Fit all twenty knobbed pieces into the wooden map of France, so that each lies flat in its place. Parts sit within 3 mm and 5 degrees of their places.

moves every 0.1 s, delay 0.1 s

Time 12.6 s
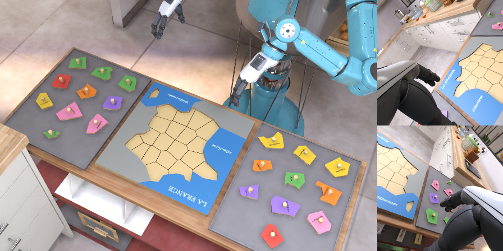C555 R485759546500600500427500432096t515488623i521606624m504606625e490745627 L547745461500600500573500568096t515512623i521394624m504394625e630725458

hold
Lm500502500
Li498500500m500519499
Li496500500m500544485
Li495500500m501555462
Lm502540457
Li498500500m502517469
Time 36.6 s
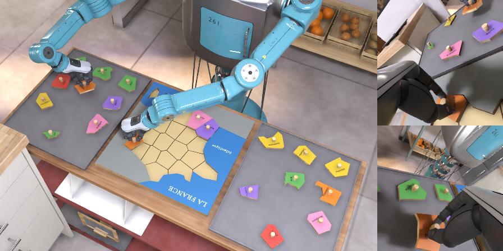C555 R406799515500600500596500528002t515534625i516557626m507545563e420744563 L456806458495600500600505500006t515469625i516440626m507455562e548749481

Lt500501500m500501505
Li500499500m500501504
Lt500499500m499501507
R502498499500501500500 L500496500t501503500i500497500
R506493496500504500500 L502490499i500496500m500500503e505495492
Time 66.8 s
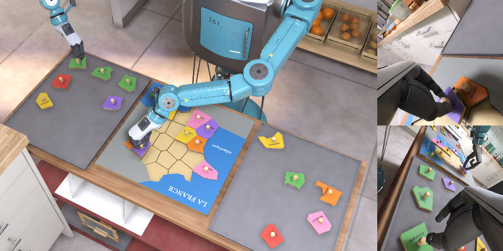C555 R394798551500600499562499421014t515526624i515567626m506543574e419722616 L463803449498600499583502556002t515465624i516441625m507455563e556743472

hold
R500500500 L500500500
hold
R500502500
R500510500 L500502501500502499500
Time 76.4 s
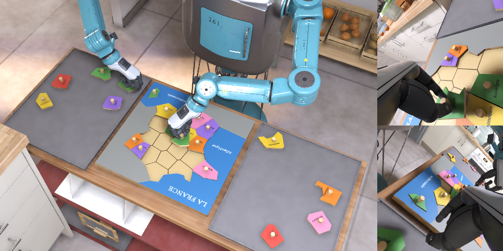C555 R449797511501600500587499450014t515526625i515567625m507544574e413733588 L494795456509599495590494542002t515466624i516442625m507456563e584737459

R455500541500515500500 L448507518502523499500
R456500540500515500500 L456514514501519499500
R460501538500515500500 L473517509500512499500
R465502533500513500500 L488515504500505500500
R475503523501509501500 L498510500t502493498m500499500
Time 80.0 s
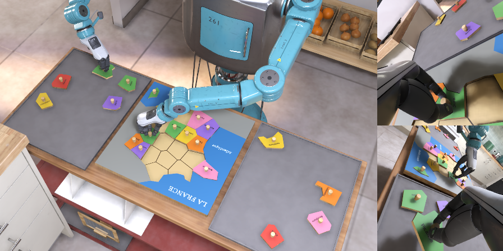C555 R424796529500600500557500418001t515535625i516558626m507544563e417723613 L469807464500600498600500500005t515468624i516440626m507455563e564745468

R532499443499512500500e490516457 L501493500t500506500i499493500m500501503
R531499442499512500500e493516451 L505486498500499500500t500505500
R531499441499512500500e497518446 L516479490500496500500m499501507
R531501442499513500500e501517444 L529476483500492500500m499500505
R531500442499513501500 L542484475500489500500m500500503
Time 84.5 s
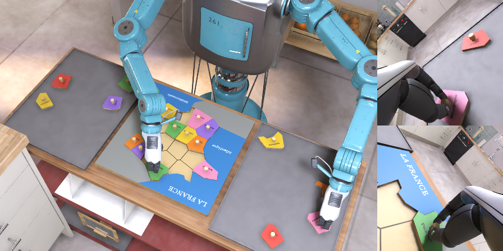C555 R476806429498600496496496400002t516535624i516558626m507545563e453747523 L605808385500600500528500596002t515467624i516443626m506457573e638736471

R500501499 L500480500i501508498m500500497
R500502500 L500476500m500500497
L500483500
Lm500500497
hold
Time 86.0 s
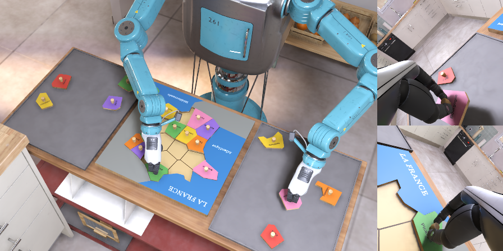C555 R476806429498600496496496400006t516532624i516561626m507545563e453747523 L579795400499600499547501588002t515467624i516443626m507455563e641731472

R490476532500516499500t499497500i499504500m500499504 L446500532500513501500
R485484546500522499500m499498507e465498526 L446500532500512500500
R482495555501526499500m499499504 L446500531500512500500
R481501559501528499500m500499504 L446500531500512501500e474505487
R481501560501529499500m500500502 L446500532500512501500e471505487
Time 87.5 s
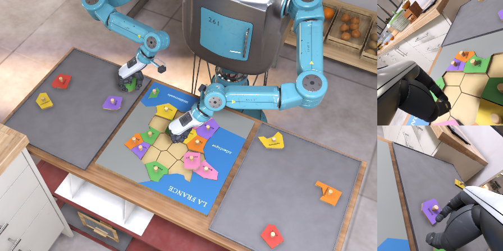C555 R450797507499600497402499478014t515527624i515568626m506544574e420744562 L495795449495600498591505541000t516462623i517449624m507455563e589740459

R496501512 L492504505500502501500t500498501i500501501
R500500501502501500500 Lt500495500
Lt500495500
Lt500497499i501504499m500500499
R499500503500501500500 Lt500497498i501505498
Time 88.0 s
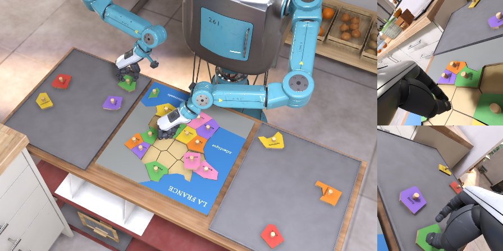C555 R447797519500600499400500497014t515527624i515568626m506544574e417739565 L486798455495600498594505534000t515461625i517448626m507456575e583742461

R497500510500505500500e498496505 L503499497500499500500t500502499i500499500
R495501516500508500500e496493508 L508498494500497499500t500509500i498486502
R494503518501509500500e496495509 L515497488501494499500t500512500i499486500m500500501
R495505516501508500500e497499509 L521497483501491499500i499487499
R497503509 L527498478501488498500t500506500
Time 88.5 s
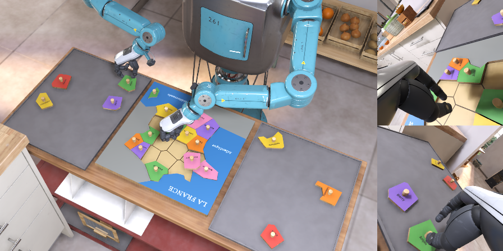C555 R445798524500600499400500507014t515527624i515568626m506544574e416737568 L489797452496600498592504538005t515468624i516439627m507456574e586741460

R499501503 L529498476501487498500
L527499478501489498500
L522499482501491498500
L515499488501494498500
L508499493501496499500
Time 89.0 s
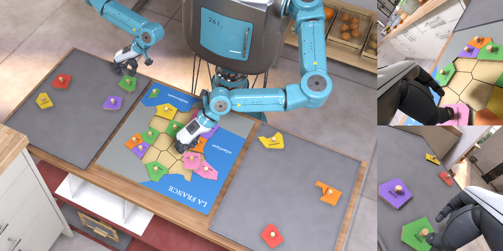C555 R444799527500600500401500511014t515527624i515568626m506544574e416738570 L503796441499600500583501556014t515473624i516433625m507456575e596740459

L504500497
hold
hold
R500509499500500499500 L499500501496500497500
R500518499t500503500i500496500 L498500503493500495500
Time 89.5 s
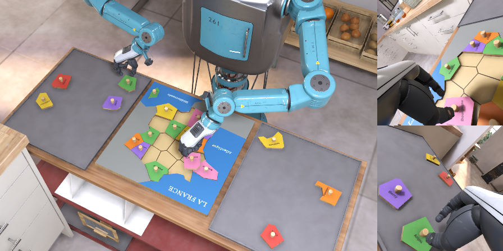C555 R444799527500600500401500511014t515527624i515568626m506544574e416738570 L505796439500600500581500559014t515473624i516432625m507456575e598740459

R500521499t500505500i500494500 L497501503492500494500
R500517500t500505500i500494500 L497503503493500494500
R500511500t500505500i500494500 L499511501496500496500e492501500
R500506500t500504500i501494500 L501519499t500497500i500502500e497505501
Rt500504500i501493500 L502520498t500495500i500504500
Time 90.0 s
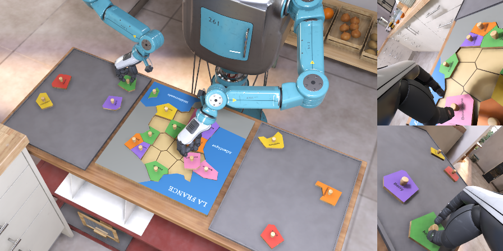C555 R444807526500600500401500511007t515531624i515562626m506544574e417741569 L505797440509599489581499559014t515473624i516432625m507456575e593740459

Rt500501499i500497499 L502517498t500495500
Rt501504499i501494498m500500499 L501511499t500496500i500504500
R500500500t501509497i502491496m500500497 L501506499t500496500i500504500
R500495500i501492497 Li500504500
R500489500t501510497m500500497 L500501500t500496500i500504500
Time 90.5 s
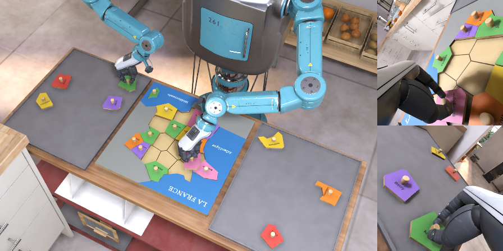C555 R444808526500600500401500511003t515533624i516557626m506544574e417742569 L505805439510599489581499559006t515468624i516437625m507456575e593743460

R500481500t501509498m500500497 Lt499496500i500504500
R500477500m500500497 L500499500t500499500i500501500
R500484500m500500497 L500495500t501496498i501505498m500500498
R500494500 L499490501t501493497i501507497m500500497
R500499500m500500497 L499481501m500500497
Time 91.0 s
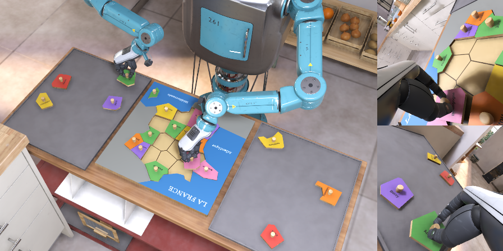C555 R444799526500600500401500511002t515534624i516557625m506544568e416739570 L505805439510599489581499559002t515466624i516440625m507456574e593743460

Re499496499 L500476500t500492498i501507498m500500497
L500483500m500500497
Rm500500497 L500494500m500500497
Lt501493498m500500497
hold
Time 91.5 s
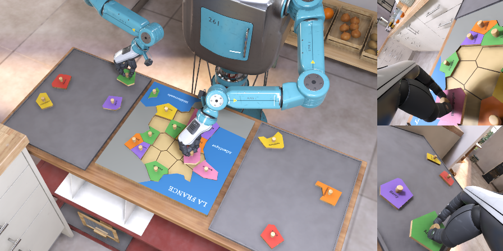C555 R444799526500600500401500511002t515534624i516557625m507544565e416738570 L505797439510599489581499559001t515465624i516441625m507456569e593739459

L499500501500501500500m500500497
L496498504500503500500
L491496507501505501500m500500497
L481495514502511501500
L473497521503517502500m500500497
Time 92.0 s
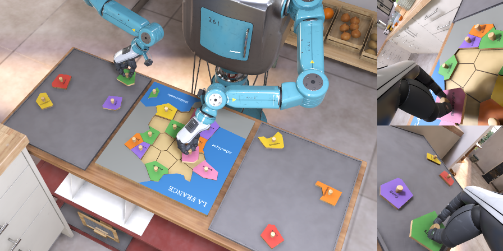C555 R444799526500600500401500511002t515534624i516557625m507544563e416738570 L503796441509599489583499556001t515465624i516441625m507456565e592739459

L464499528504522503500e478498502
L461503531505524504500e474500504
L465511527504521504500
L474519521503516503500
L485520512502510502500
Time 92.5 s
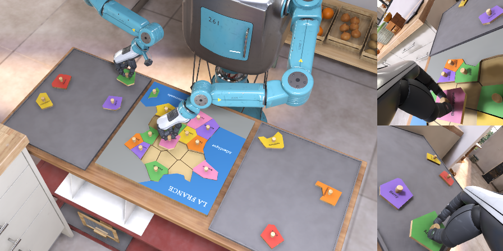C555 R444799526500600500401500511002t515534624i516557625m507544563e416737570 L485797454501600494598501522001t515465624i516441625m507456563e581740460

L494515505
L499508502
hold
hold
hold
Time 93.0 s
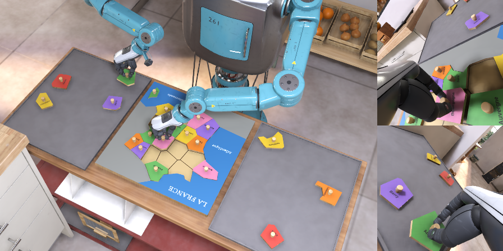C555 R444799526500600500401500511002t515534624i516557625m507544563e416737570 L481803458499600496599502513001t515465624i516441625m507456563e577743462

L501501499501501501500
L501502499501502501500
L501504499
L500506500
L500505501
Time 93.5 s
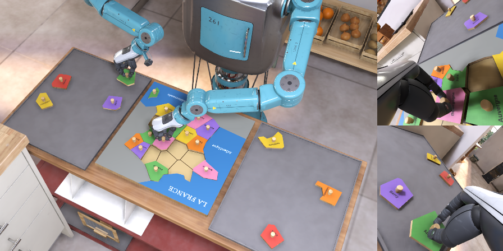C555 R444799526500600500401500511002t515534624i516557625m507544563e416737570 L481805458498600497599503512001t515465624i516441625m507456563e578744462

L500503501
L499502501
L499502502
L499501503
hold
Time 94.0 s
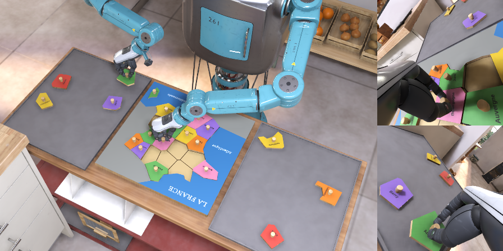C555 R444799526500600500401500511002t515534624i516557625m507544563e416737570 L481806458498600497599503512001t515465624i516441625m507456563e577745463

L500501501
L500502500
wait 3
Lt501496499i501504499
Lt499500500i500501500
Lt500501500i500499500
Lt500502500i500498500
Li500498500
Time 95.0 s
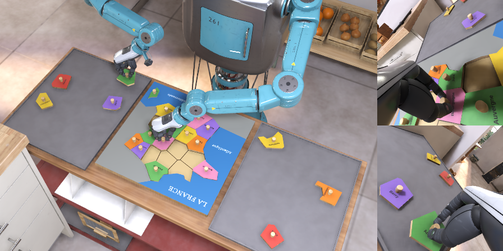C555 R444799526500600500401500511002t515534624i516557625m507544563e416737570 L481807459498600497599503512003t515466624i516440625m507456563e577746463

Lt500501500
Lt500501500m500500501
Lt500502500m500500504
R502497498 L500496499t500506500i499495500m500501504
R504493494500498500500 L501489498t500506500m499501508
R511491484500493500500e503494481 L509481491500497500500m499500505
R522492470500487500500e508487463 L520475481501492500500i500498500m500500503
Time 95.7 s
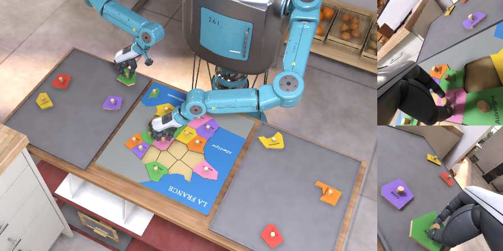C555 R445798525500600500400500510002t515534624i516557625m507544563e416737568 L481805458498600497599503512011t515472624i515435625m507457568e578745463

R530494458500482500500e514480451 L532480469501488500500m500500502
R535497452500479500500e520485450 L540489460501485500500m500500502
R536499450500477500500e524498456 L544498456501483500500m500500502
R537500449500477500500e525502461 L545501454500482500500m500500502e536495497
R537500449500477499500e526499464 L546501455500482500500e533494499
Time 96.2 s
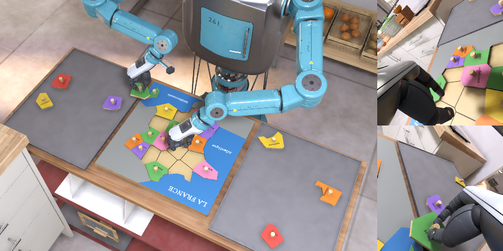C555 R460795504500600500403500477002t515534624i516557625m507544563e424731546 L498797442498600498594503534014t515474624i515432625m506457572e594740459

R538499448500477499500e527496467 L546500454500482500500m500499502
R537500449500477499500e528496470 L546500454501482500500
R537500448499477499500e528497473 L545500455501482499500
R537500448499477499500e528497476 L545500455501482499500
R537499448499477499500e529497478 L545499454500482500500
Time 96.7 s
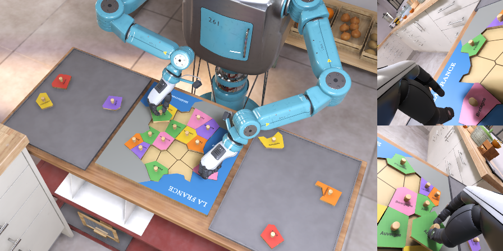C555 R480796477500600502420501439002t515534624i516557625m507544563e439730528 L523797417499600498578502563014t515474624i515432625m507456574e609738459

R537499448499477499500e531499479 L546500454500482500500
R537500448499477499500e533501481 L546501455500482500500
R534504451499478499500 L546500454500482499500
R530512458499481499500 L545499455500483499500
R522518470499486500500e526521493 L543501457500483499500
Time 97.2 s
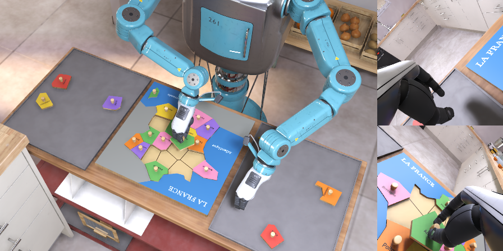C555 R498796452500600503448502414002t515534624i516557625m507544563e457730517 L545797395499600499556501583014t515474624i515432625m507456574e615736460

R511519483499492500500e515524499 L540502459500484500500
R503515494e505519502 L532502467500487500500
Re500510502 L521503479500492499500
R499502500 L511503489500496499500
L503502495499498500500
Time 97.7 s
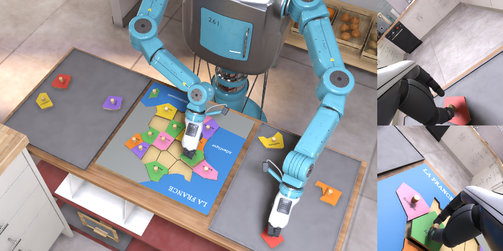C555 R506803441500600502464502407002t515534624i516557625m507544563e465738515 L566798375500600501530500595014t515474624i515432625m507456574e609737459

hold
hold
R500500500
R500501500 L500505500
R500502500 L500514500
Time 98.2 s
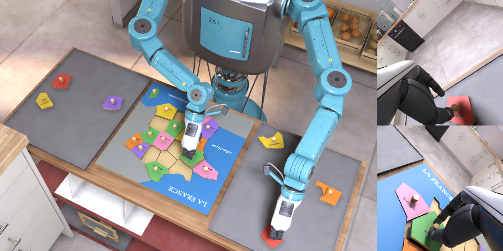C555 R506803441500600502464502407002t515534624i516557625m507544563e465739515 L567799373500600500528500596014t515474624i515432625m507456574e608737459

R500503500e500507502 L499520500t500496500i500505500
R500505500e500511503 L499519500
R500505500500500499500e500511503 L500514500500500499500t500496500i500506500
R501504500e501509503 L500509500t500496500i500506500
R501502500e502506502 L501504500500500500500i500506500
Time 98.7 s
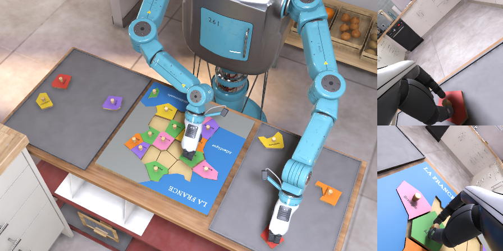C555 R506805441500600502464502407002t515534624i516557625m507544563e465742516 L567807373500600500529500596008t515470624i515437626m507456575e605741460

R503502500 Lt500496500i501506500
R503501500 L500500500t500496500i501506500
R503501500 Lt500498499i500504498m500500499
R501501500 L500498500t501494498i501507497m500500497
R500502500 L500494500t501492498i501508497
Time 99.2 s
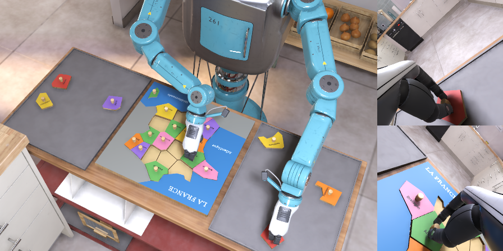C555 R507806441501600502464502407002t515534624i516557625m507544563e466744517 L567808373500600500528500596003t515468625i516443626m507456574e604741460

Re500506501 L500485500t501491498m500500497
L500477500m500500497
L500478500m500500497
L500488500t500495499i501506498m500500497
Lt501497499i501504499m500500497
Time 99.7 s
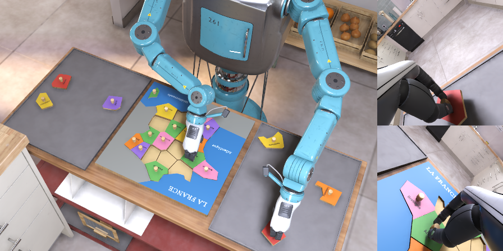C555 R507807441501600502464502407002t515534624i516557625m507544563e466746517 L567800373500600500529500596002t515467624i516443626m507456570e608738459

hold
Lm500500499
Rt501505499i501496499 Lt500496499
Rt500499500i500499500
Ri500501500
